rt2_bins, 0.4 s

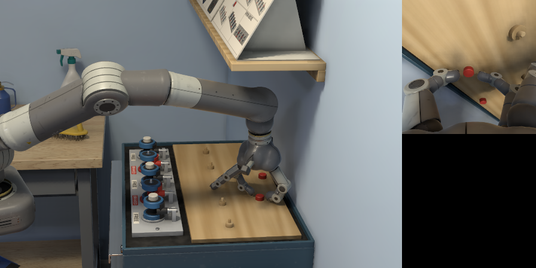R 729 -243 22, 14 11 -98, -52 85 3, 35, tips 0 -31 157, 30 125 157, 0 28 160, -30 122 159. Base. Camera -168 -1582 799, 44 83 -35, 89 -46 2

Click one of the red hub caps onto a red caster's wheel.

0 128 128 125 128 128 128 198 128 130 128 128 128 128 128 126 128 128 128 128 128 128 128
